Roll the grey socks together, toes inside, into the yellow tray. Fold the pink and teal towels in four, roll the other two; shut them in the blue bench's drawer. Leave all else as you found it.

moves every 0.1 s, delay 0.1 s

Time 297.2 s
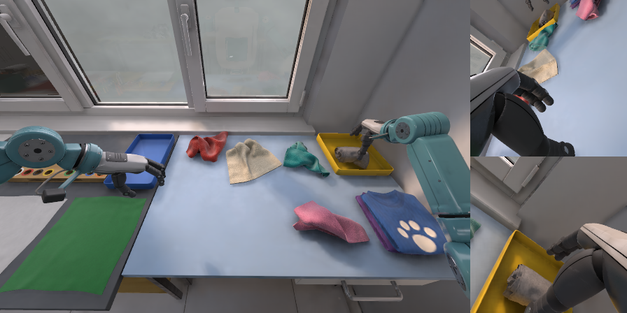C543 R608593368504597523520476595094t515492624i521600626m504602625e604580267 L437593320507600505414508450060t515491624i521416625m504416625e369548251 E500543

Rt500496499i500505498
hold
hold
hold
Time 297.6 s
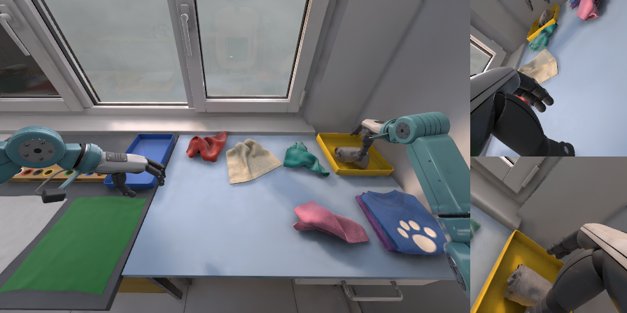C543 R608593368504597523520476595096t515488623i521601626m504606625e604580267 L437593320507600505414508450060t515491624i521416625m504416625e369548251 E500543

hold
R494499494497500500500t500506501i500498499m500494500
R486497487494500501500t500512501i500492499m500488500
R477496478490499502500t500513501i500490500m500487500
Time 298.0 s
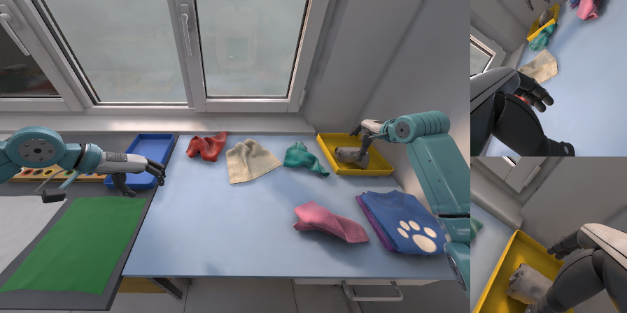C543 R606593366504598521520479596096t515490623i521600626m504602625e604580267 L437593320507600505414508450060t515491624i521416625m504416625e369548251 E500543

R471495472487498503500t500511501i500489500m500488500
R468495469486498503500i500487500m500488500
R467495469486499503500t500504498i500489500m500488500
R466497470484499503500t500508499i500491500m500489500
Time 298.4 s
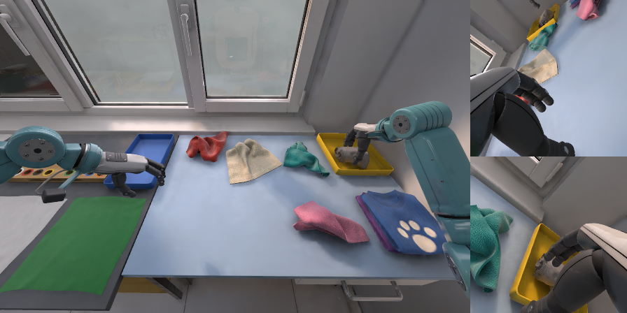C543 R595591356501600506519494598069t515503625i521586626m504588625e604580267 L437593320507600505414508450060t515491624i521416625m504416625e369548251 E500543

R466500472483499503500t500510500m500495500
R467504474482500504500t500501500i500499500m500499500e492495512
R469508476481500504500t501504500i500496500m500498500e496490511
R470510478481501504500t500501500i500499500e498488511
